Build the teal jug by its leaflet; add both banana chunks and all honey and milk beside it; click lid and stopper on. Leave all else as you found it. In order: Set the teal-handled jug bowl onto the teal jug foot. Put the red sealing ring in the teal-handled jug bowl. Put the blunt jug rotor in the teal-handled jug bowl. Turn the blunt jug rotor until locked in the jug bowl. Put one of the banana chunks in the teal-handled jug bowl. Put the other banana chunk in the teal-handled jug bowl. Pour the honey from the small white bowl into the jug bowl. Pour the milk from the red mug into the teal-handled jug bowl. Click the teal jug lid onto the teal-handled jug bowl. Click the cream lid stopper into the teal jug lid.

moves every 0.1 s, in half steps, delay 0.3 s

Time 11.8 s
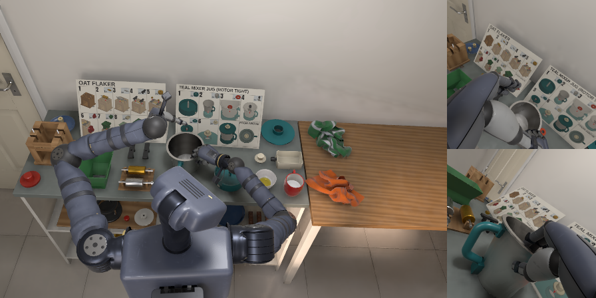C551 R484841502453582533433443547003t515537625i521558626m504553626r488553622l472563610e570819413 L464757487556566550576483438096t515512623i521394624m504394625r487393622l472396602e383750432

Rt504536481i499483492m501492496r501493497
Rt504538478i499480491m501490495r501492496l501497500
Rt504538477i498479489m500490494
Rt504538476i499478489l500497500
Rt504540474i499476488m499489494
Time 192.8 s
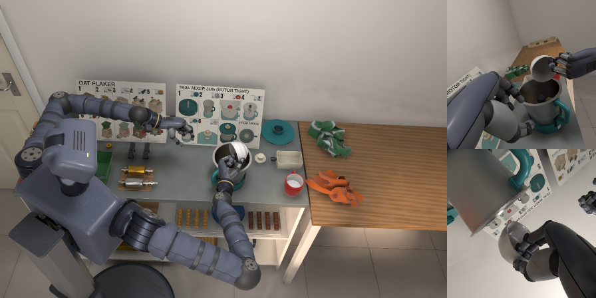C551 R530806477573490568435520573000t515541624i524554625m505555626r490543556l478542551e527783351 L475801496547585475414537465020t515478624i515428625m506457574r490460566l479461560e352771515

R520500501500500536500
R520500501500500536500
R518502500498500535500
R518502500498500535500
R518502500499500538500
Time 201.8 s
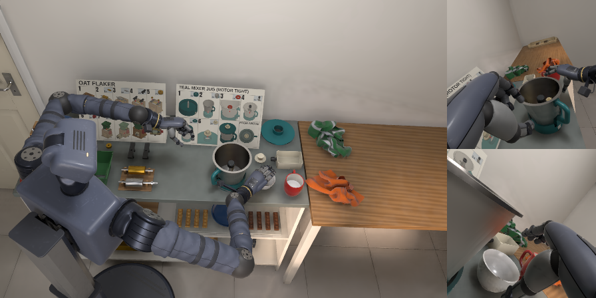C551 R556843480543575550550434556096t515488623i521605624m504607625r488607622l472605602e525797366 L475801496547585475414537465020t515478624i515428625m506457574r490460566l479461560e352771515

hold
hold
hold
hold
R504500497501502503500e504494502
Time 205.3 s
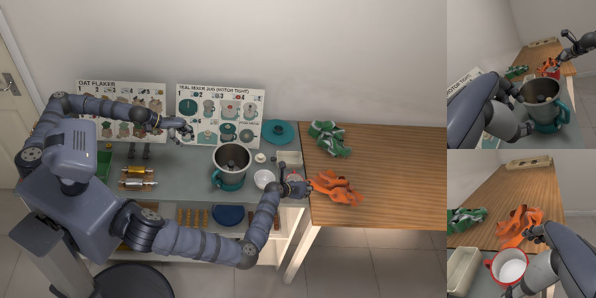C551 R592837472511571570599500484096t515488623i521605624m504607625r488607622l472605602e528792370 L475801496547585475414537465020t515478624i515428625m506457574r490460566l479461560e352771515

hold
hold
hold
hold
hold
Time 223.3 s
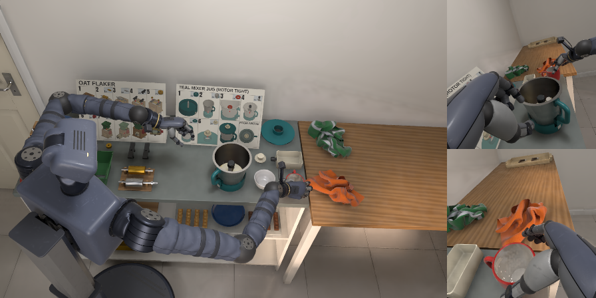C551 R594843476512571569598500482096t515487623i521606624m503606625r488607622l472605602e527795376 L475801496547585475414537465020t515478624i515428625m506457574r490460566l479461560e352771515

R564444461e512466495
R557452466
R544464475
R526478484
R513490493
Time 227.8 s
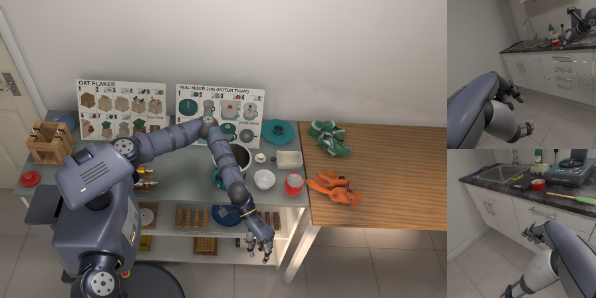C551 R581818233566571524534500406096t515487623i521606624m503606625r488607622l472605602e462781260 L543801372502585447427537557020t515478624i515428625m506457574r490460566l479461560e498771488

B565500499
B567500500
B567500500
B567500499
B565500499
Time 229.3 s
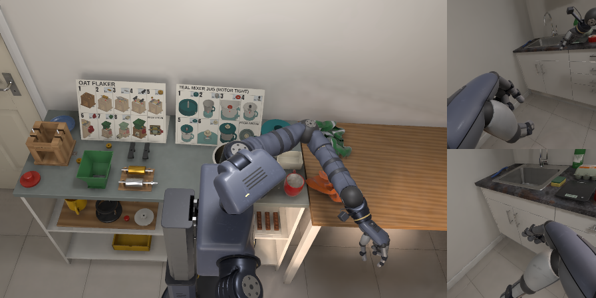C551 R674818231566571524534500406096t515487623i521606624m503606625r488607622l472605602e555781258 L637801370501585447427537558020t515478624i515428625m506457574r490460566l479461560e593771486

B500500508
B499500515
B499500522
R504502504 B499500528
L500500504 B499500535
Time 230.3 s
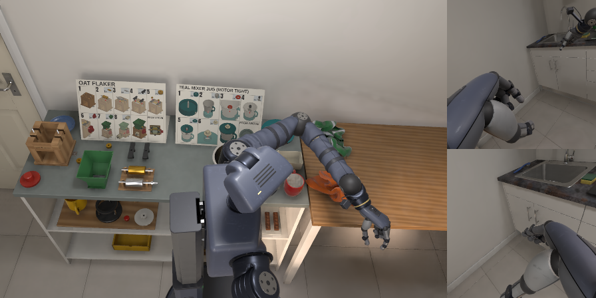C551 R696818251563571531544500410096t515487623i521606624m503606625r488607622l472605602e576781266 L643801385507585447421537549020t515478624i515428625m506457574r490460566l479461560e583771497

B499500566
B499500570
L499500502 B499500573
R499500502 L499500502 B499500576
B498500578
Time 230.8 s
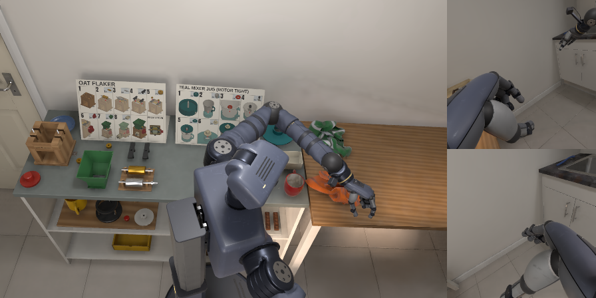C551 R720818295555571544562500422096t515487623i521606624m503606625r488607622l472605602e601781284 L640801414519585450413537531020t515478624i515428625m506457574r490460566l479461560e556771511

B498500580
L497498501 B499500582
B499500583
B498500583
B498500582
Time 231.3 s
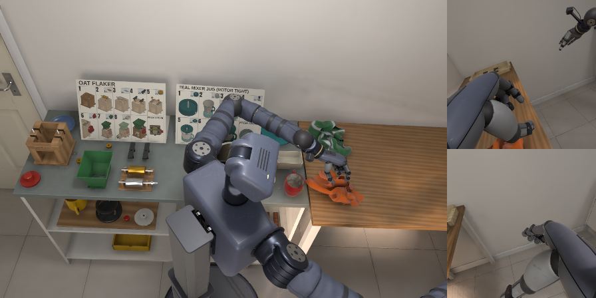C551 R738818367538571559584500446096t515487623i521606624m503606625r488607622l472605602e626781316 L623801455533585459407537502020t515478624i515428625m506457574r490460566l479461560e517771519

B498500581
B499500579
B499500577
B499500574
B498500571
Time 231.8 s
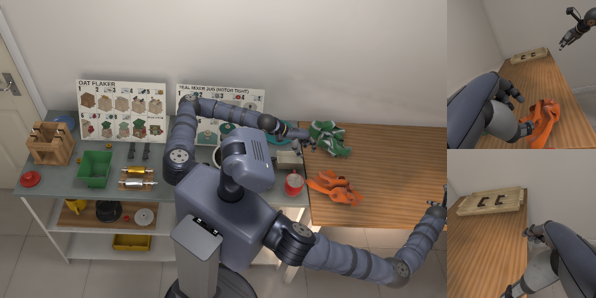C551 R732818440518571568597500475096t515487623i521606624m503606625r488607622l472605602e642781356 L595801487545585471411537472020t515478624i515428625m506457574r490460566l479461560e474770515

R499498497 B498500568
B499500564
B499500558
L503500499 B499500553
B499500548
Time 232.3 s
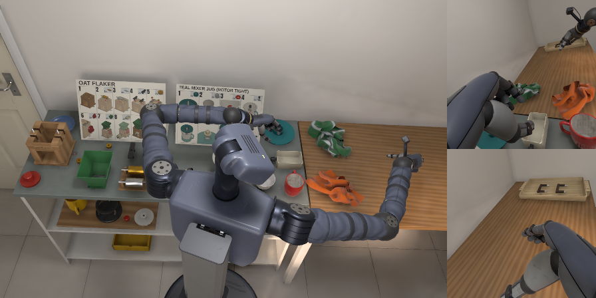C551 R707818501498571570600500503096t515487623i521606624m503606625r488607622l472605602e644781395 L563801507551585485423537448020t515478624i515428625m506457574r490460566l479461560e439770500

R502500496 B499500542
B499500536
B500500530
B500500524
R503500499 L502500501 B500500517
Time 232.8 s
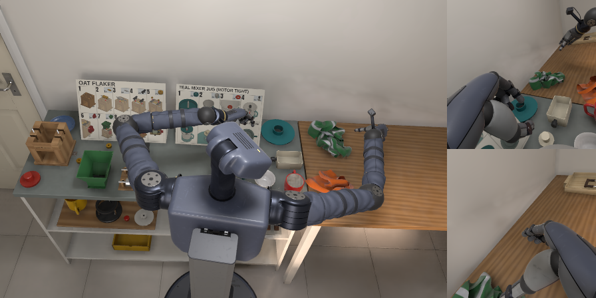C551 R680818538484571569597500523096t515487623i521606624m503606625r488607622l472605602e640781422 L538801516553585496435537434020t515478624i515428625m506457574r490460566l479461560e418771484

R504500497 L503500499 B499500510
hold
hold
hold
hold
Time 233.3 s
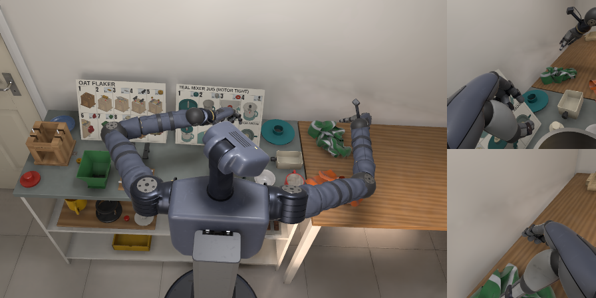C551 R667818551478571567595500531096t515487623i521606624m503606625r488607622l472605602e636781432 L527801518553585500440537429020t515478624i515428625m506457574r490460566l479461560e410771476

hold
R500500500 L500500500
hold
hold
hold
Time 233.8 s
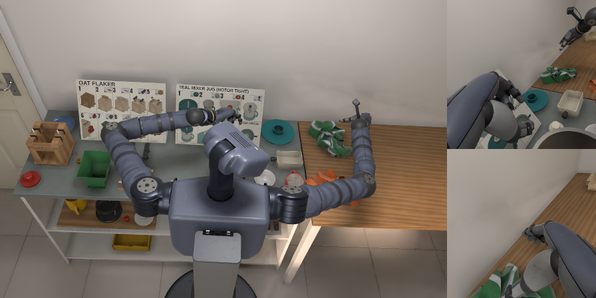C551 R667818551478571567595500531096t515487623i521606624m503606625r488607622l472605602e636781432 L527801517553585500440537429020t515478624i515428625m506457574r490460566l479461560e410771476

hold
hold
Ri501500500m501500500r500489501l500498501
Ri502500500m502500500r500457494l502476507
Ri502500500r501437467l506446496
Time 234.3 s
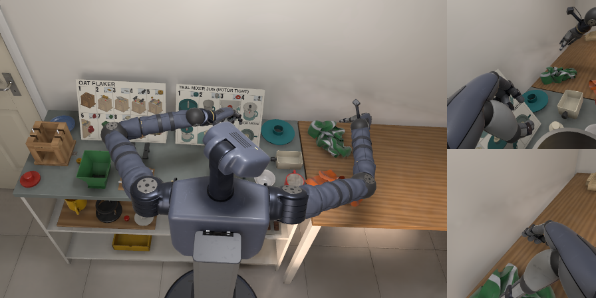C551 R667818551478571567595500531096t515487623i521606624m503606625r488607622l472605602e636781432 L527801517553585500440537429020t515478624i515428625m506457574r490460566l479461560e410771476

Ri502500500m502500500r502451448l507440468
Rr501479457l504464455
Rr501497478l501490466
Rl500500487
Rt500501500i500499501m500499500r500501497l501501494
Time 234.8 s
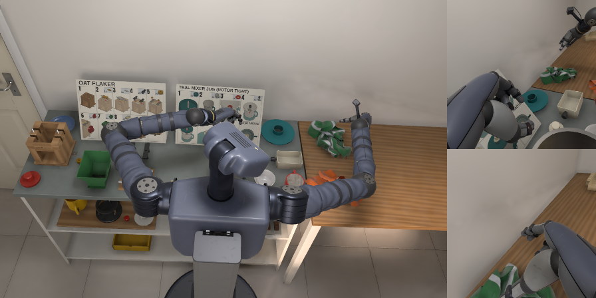C551 R667818551478571567595500531096t515488623i523606624m506606625r489542589l478548596e636781432 L527801517553585500440537429020t515478624i515428625m506457574r490460566l479461560e410771476

R493500501500498500500t500509501i500487501m500491500 L494498499500498500500
R482502505500494500500t500513501i500484501m500488500 L482494500500496500500
R464504509500488500500t500514501m500488500 L464488500500492500500
R443506512500482500500m500495500 L446480500500486500500
R425512516500478500500m500495500 L430476501500482500500
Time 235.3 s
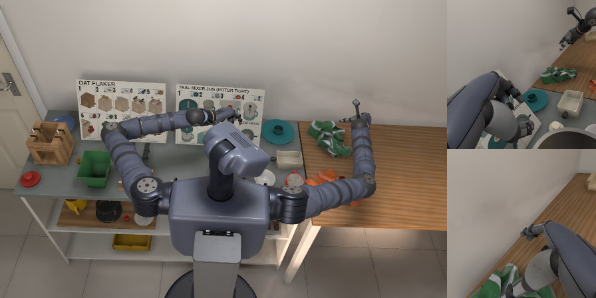C551 R667818551478571567595500531096t515488623i524605625m506605625r490540567l479539561e636781432 L527801517553585500441537429020t515478624i515428625m506457574r490460566l479461560e409771476

R416518521500474500500t499508498i500496500m500497500r500500499 L417472501500480500500
R411524521500472500500t501524496i499488500m500490499r500500497l500500498 L411470503500480500500
R411530521500472500500t500498499i500501500m500499500r501500500l500500499 L411468503500478500500
R413536522500470500500i500505500r500500501l500500501e486512520 L412468501500478500500
R415538523500470500500l500500501e482512527 L412468501500478500500
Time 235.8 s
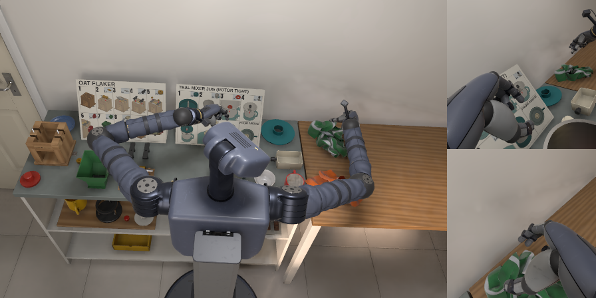C551 R650821555466571562588500548068t515506625i524589625m506590625r490540566l479539560e635784433 L510795518553585508452538421020t515478624i515428625m506457574r490460566l479461560e397769467

R416538521500472500500e479514528 L419470502499480502500
R416540521502474501500e475520528 L429476503499482502500
R418542522502476501500 L445482502498486499500
R416544521500480500500 L466488501498492499500
R416542521500488500500 L481494502500496500500
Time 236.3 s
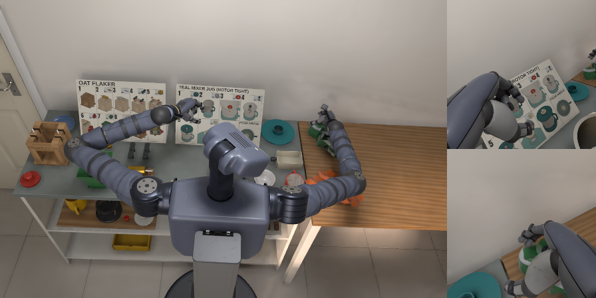C551 R625831560450571550571500571069t515505624i524589625m506589625r490540566l478539560e631788439 L486787519550585519469538413020t515478624i515428625m506457574r490460566l479461560e383765452

R414542520499494502500 L493498501
R420538518
R429532516
R445524513501500498500
R463516506
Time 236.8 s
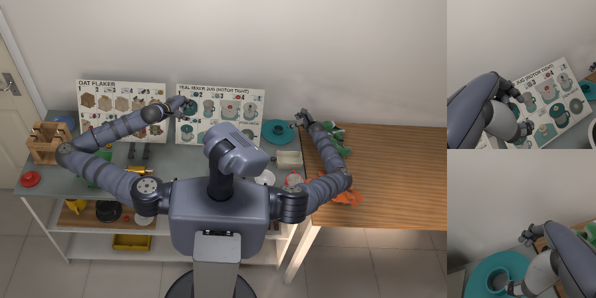C551 R601843566443571542559500581069t515505624i524589625m506589625r490540566l478539559e621795447 L477784520549584522476538410020t515478624i515428625m506457574r490460566l479461560e379763445

R480508504500500500500
hold
hold
hold
hold
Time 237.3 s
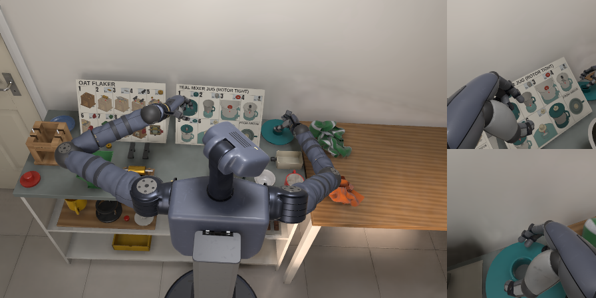C551 R587849569443571541558500581069t515504624i524589625m506589625r490540566l478539559e614800451 L477784520549585522476537410020t515478624i515428625m506457574r490460566l479461560e379763446

R503508499
R503520499
R505534498
R507542499
R505542498e489504508
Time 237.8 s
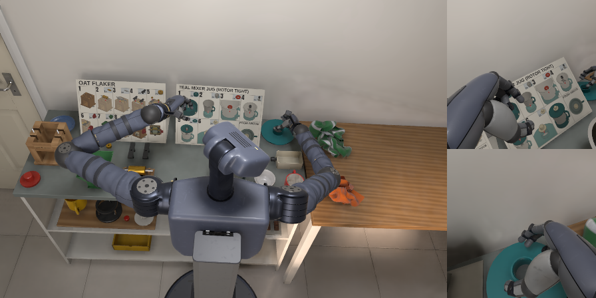C551 R587849569443571542559500581069t515504624i524589625m506589625r490540566l478539559e614801451 L477784520549585522476537410020t515478624i515428625m506457574r490460566l479461560e379763446

R503534499
R503520499
R500512500
hold
hold
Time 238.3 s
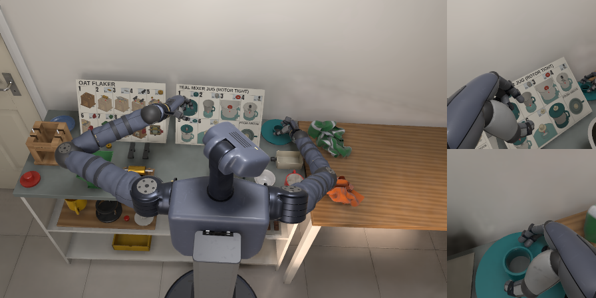C551 R589860569443571541558500581069t515504624i524589625m506589625r490540566l478539559e611802453 L477784520549585522476537410020t515478624i515428625m506457574r490460566l479461560e379763446

Rt500507500i500495500m500496500
Rm500495500
Rt500507500i500495500m500495500
Rt500505500i500495500m500495500
Rt500505500i500495500m500495500
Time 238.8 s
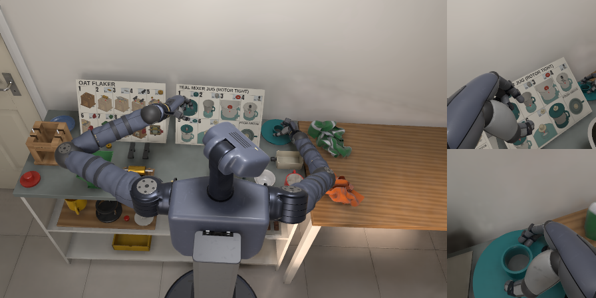C551 R589861569443571542559500581067t515506624i524588625m507588625r490540566l478539559e610803453 L477784519549584522476538410020t515478624i515428625m506457574r490460566l479461560e379763446

Ri500495500m500495500
Rt500499500i501500500m499495500
Rt500501500i500499500m499500500
Rt501517498i499492499m499493498r500500499l501500499
Rt502533493i498484498m499486497r500500497l501500497
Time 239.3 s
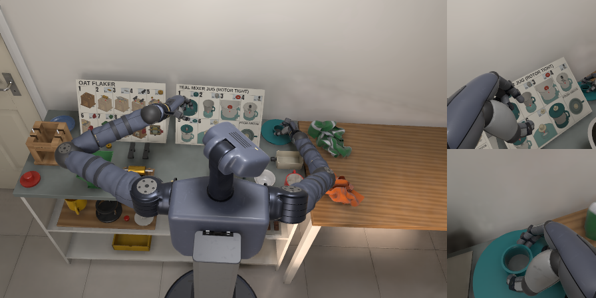C551 R589861569443571542559500581053t515514624i524581625m507582625r490540566l478539559e610803453 L477784520549585522476537410020t515478624i515428625m506457574r490460566l479461560e379763446

Rt504543486i498479496m499480494
Rt504541487r500500497l501500497
Rt504542486i498477495m500479494r500500497
Rl501500498
Rr500500497l500500498
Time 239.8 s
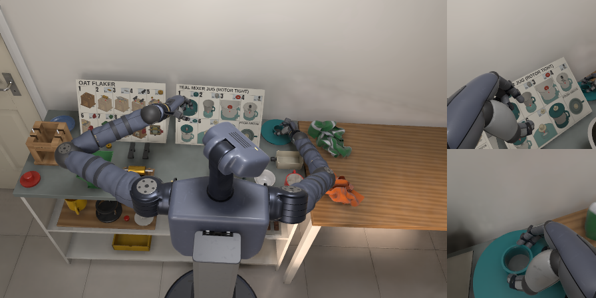C551 R589861569443571542558500581049t515516624i523580625m506580625r490540564l479539558e610803453 L477784519549584522476538410020t515478624i515428625m506457574r490460566l479461560e379763446

R500500500
R500496500r500501497l500500498
R500488500
R499472497
R500456491500498500500r500501499l500501499
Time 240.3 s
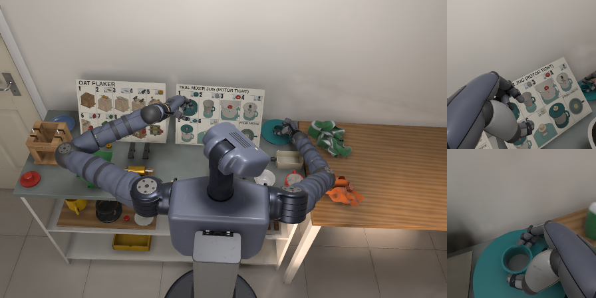C551 R589861569443571541559500581048t515516624i523580625m506579625r490540559l479539554e610803453 L477784519549584522476537410020t515478624i515428625m506457574r490460566l479461560e379763446

R501442476500494500500
R501432462500488500500
R500430446500484500500t504542485r499501499l500501499
R497430434500480500500
R493432425499478502500
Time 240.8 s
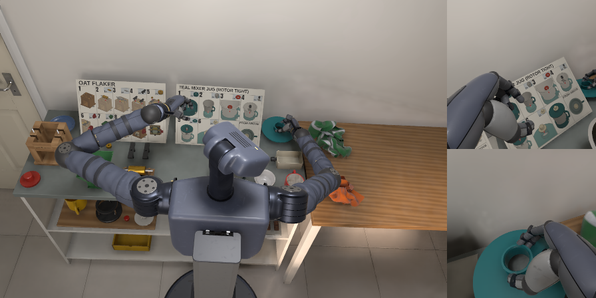C551 R589852566442571540557500582048t515516624i523580625m506579625r490541557l478540552e616800449 L477784520549584522476537410020t515478624i515428625m506457574r490460566l479461560e379763446

R490434421499478502500
R486436420500478500500e549448446
R483438418500478500500
R478440418499478502500
R474442418499476502500
